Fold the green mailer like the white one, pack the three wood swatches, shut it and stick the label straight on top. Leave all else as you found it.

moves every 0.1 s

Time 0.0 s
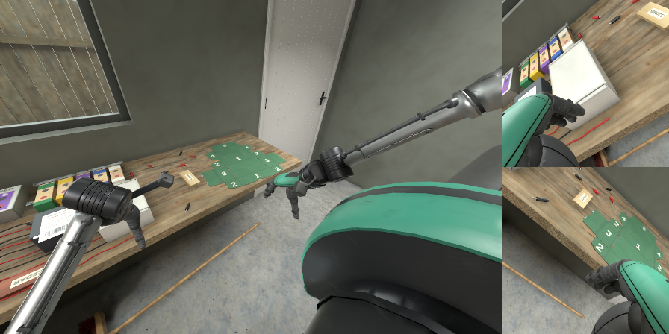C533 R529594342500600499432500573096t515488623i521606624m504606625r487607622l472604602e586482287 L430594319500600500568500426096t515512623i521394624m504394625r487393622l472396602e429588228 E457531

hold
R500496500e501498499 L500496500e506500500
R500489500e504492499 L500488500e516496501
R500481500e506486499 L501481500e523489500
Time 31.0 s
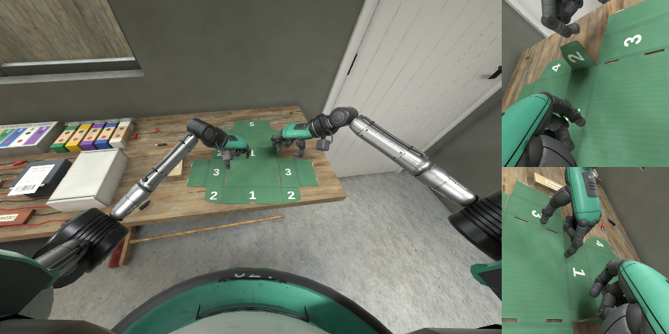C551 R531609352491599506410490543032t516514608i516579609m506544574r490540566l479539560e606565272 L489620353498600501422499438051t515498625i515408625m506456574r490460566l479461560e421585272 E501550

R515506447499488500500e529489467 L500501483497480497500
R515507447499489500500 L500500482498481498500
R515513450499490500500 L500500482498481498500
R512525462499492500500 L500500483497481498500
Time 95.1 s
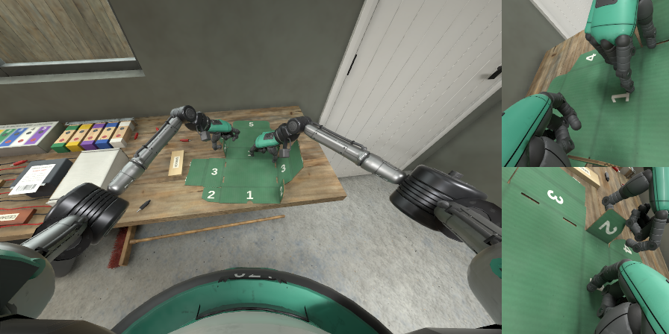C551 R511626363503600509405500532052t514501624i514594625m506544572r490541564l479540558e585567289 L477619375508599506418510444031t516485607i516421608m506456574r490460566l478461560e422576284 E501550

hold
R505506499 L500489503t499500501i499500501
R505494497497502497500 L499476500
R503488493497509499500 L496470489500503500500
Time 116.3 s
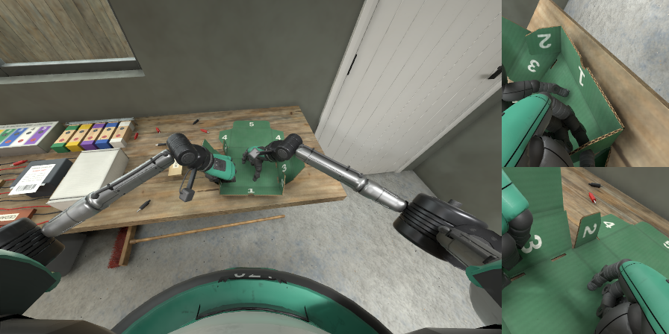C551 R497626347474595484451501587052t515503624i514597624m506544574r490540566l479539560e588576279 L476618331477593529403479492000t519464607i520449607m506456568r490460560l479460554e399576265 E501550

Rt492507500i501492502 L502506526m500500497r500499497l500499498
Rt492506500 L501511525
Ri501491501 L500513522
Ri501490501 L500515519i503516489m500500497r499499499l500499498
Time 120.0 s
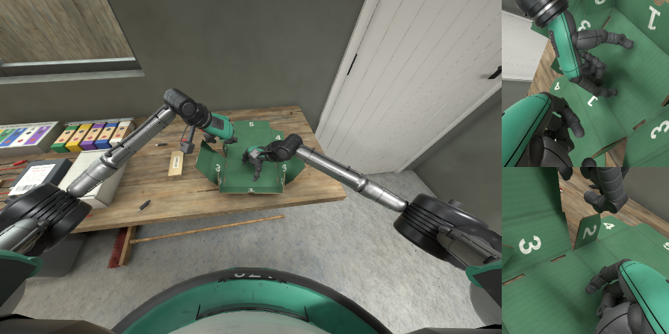C551 R497626347473595485451500587051t515501624i515591625m506544574r490540566l479539560e588576278 L473603362477588541403479489014t517474607i517432608m506457574r490460566l478461559e408571280 E501550

Rt497510501 L499543538499500500500
Ri499492501 L500545534499500500500
L499540525
Ri499493501 L500532515500500500500
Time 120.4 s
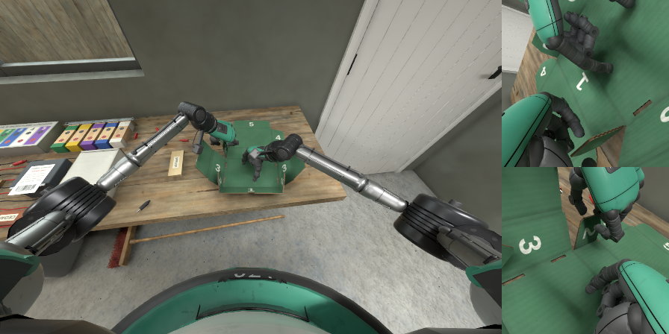C551 R497626347473595485450500587051t516501624i515591625m506544574r490540566l479539560e588576278 L473619373477589539403479489014t517474607i517432608m506457574r490460566l478461559e417572284 E501550

L500520506
L500509503
hold
hold
hold
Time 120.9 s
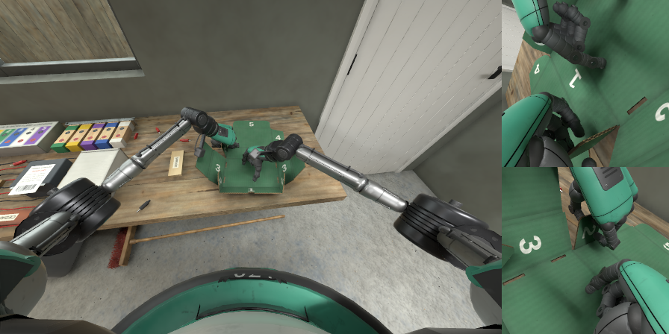C551 R497626347473595485450500587051t516502624i515591625m506544574r490540566l479539560e588576278 L473622374477589540403479489014t517474607i517432608m506457574r490460566l478461559e418573284 E501550

Rt498510500i499494500
hold
L500502501
hold
hold
Rt498509501
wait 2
Ri498494501 L501503502t501495500i501505500
L501504503
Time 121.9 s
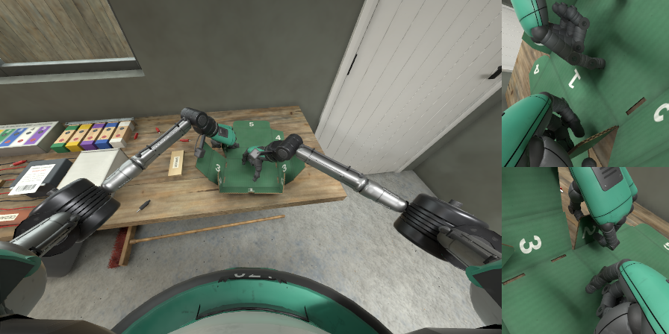C551 R497626347474595485450500587051t516502624i515591625m506544574r490540566l479539560e588576278 L474622374477589540403479489013t517473607i517433608m506457574r490460566l478461559e418574284 E501550

Lt500496500
L501502503t500498500i500505500
Li500505500
Rt499509501 L501501502t500498499i500505500
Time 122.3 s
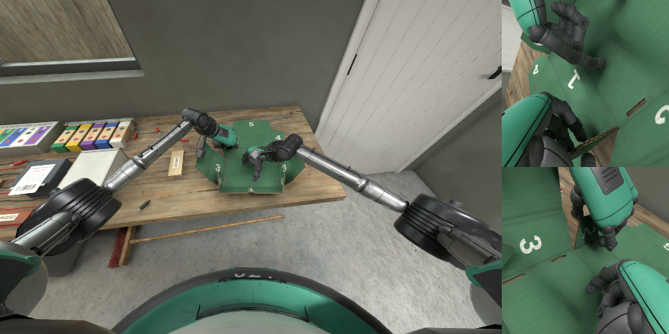C551 R497626347473595485450500587051t516502624i515591626m506544574r490540566l479539560e588576278 L474623374477589539403479489005t518468607i518440608m506457574r490460566l478461559e419574285 E501550

Lt500497500i501505500
Lt500497500i501505500
L501502502t500497500i501505500
Lt500497500i500505500
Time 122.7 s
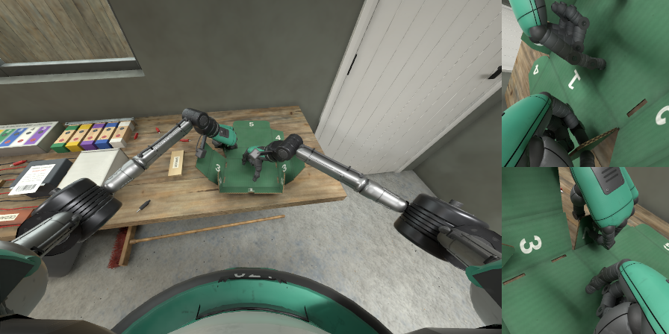C551 R497626347473595485450500587050t516502624i515591626m506544574r490540566l479539560e588576278 L474623374477589540403479489000t518465607i519446608m506457574r490460566l478461559e419574285 E501550

Ri499495500 L501500501t500497500
L500499499500500500500t500498498i500503498
L500498496501500500500t501490493i502510492m500500498r500500498l501500498
L500496493t502483488i504516487m500500497r500500497
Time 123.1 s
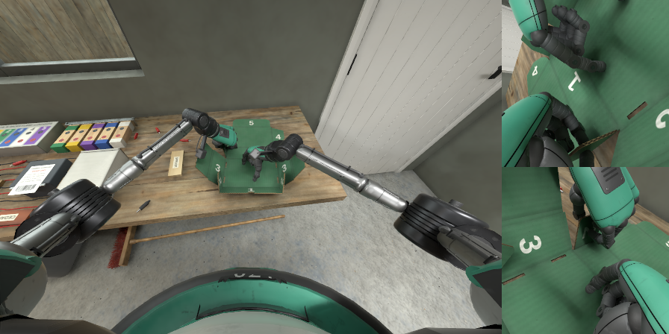C551 R497626347473595485450500587051t516502625i515591625m506544574r490540566l479539560e588576278 L475622373477589540403479489000t517464607i519447608m506457573r490460566l478461559e418574284 E501550

L500495489502500500500t503482488i504517487m500500497l501499497
L499495485502500500500t503482488i503519486m500500497r500500497
L499496482503500500500i504519487m500500497r500500497l501500498
Ri497497500 L500498481503500500500t502482488m500500497l500500498
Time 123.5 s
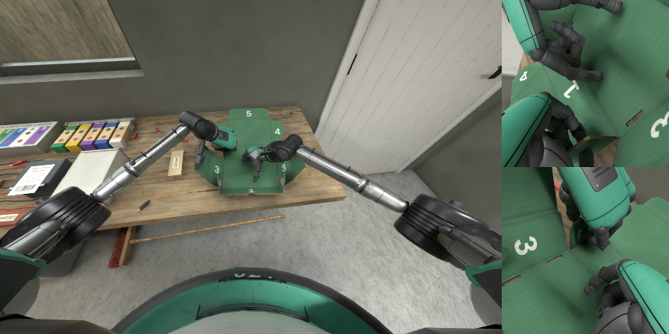C551 R497626346473595485450500587051t517500624i517589626m506544574r490540566l479539560e588576278 L475620368477587544403480488000t518463606i519448608m506456570r490460562l479460556e413575279 E501550

Ri496498500 L502501481502500500500t502481487i504518486m500500497r500500497l500500498
Rt498512501i496500500 L503505480501500500500
Rt498513501 L502510481501500501500m500500497r500499497l500499498
Ri496501500 L501514481501500501500
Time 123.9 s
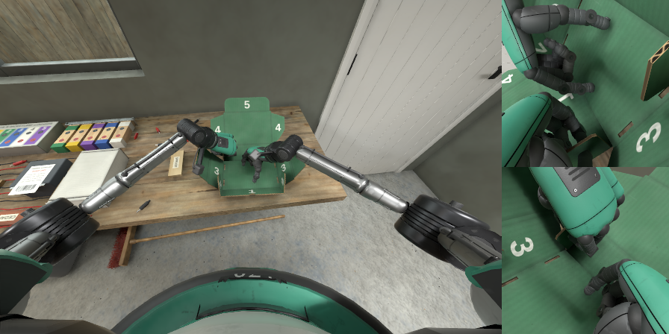C551 R497626346473595485450499586052t517499624i516588626m506544574r490540566l479539560e588576278 L475620361477585548403481487000t515464607i519450607m506455567r490460559l479460554e409577275 E501550

Rt498514500i495502499 L500518484500500500500t505480486i504516487m500500497l500499498
Ri495502499 L500521487500500500500i504516488r499499498l500499498
L499521493
Ri496501500 L499520498i503515490m500501498r500499499
